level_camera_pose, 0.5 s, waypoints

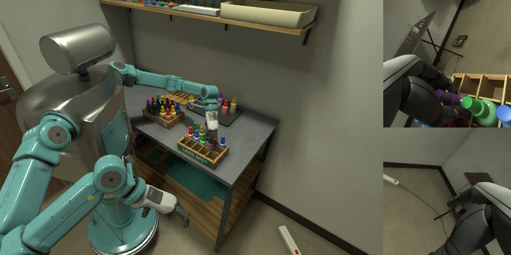R -70 551 285, 0 100 0, 99 0 -14, 96, tips 15 -12 123, 21 106 124, 4 106 125. L 100 644 722, 4 100 -4, -20 4 98, 15, tips 15 -32 124, 24 -62 125, 6 -62 125. Base. Camera 752, 1 62 78, 100 -1 0
R482638321500600500599500486096t500500500i500500500m500500500 L525661431504600496480504598015t500500500i500500500m500500500 B500500500

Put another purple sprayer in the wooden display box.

L525665431504600496480504598000t502490497i499506498m500505498
